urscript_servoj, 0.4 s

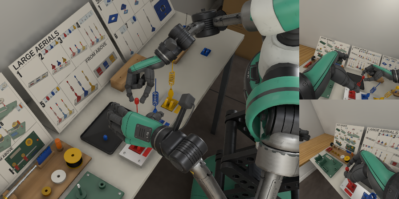R joints 61 23 -57 124 34 -78 92, 443 111 263, 0 67 -75, 100 1 1, 7, tips 15 31 124, 16 63 125, 7 44 66, -10 41 59, -22 40 53. L joints 9 40 37 137 85 -79 49, 408 246 371, 21 -80 -57, -98 -14 -17, 96, tips 15 12 123, 21 -106 124, 4 -106 125, -13 -107 122, -28 -104 102. Torso joints 236. Base. Camera 259 802 1081, 13 -64 -76, -98 -20 0
servoj([1.0640, 0.4087, -0.9885, 2.1570, 0.5949, -1.3540, 1.6113]) # right
rq_move(236) # right
set_thumb([0.015, 0.031, 0.124]) # right
set_index([0.016, 0.063, 0.125]) # right
set_middle([0.007, 0.044, 0.066]) # right
set_ring([-0.010, 0.041, 0.059]) # right
set_little([-0.022, 0.040, 0.053]) # right
servoj([0.1623, 0.7033, 0.6508, 2.3908, 1.4783, -1.3866, 0.8553]) # left
rq_move(0) # left
set_thumb([0.015, 0.012, 0.123]) # left
set_index([0.021, -0.106, 0.124]) # left
set_middle([0.004, -0.106, 0.125]) # left
set_ring([-0.013, -0.107, 0.122]) # left
set_little([-0.028, -0.104, 0.102]) # left
set_torso([0.236])
set_base([0.000, 0.000, 0.0000])

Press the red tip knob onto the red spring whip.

servoj([1.1014, 0.4037, -0.9815, 2.1539, 0.6270, -1.3724, 1.6198]) # right
rq_move(235) # right
set_thumb([0.016, 0.032, 0.124]) # right
set_index([0.016, 0.062, 0.125]) # right
set_middle([0.006, 0.044, 0.071]) # right
set_ring([-0.010, 0.040, 0.064]) # right
set_little([-0.021, 0.040, 0.058]) # right
servoj([0.1606, 0.7021, 0.6503, 2.3909, 1.4773, -1.3861, 0.8539]) # left
set_base([0.000, 0.000, 0.0001])
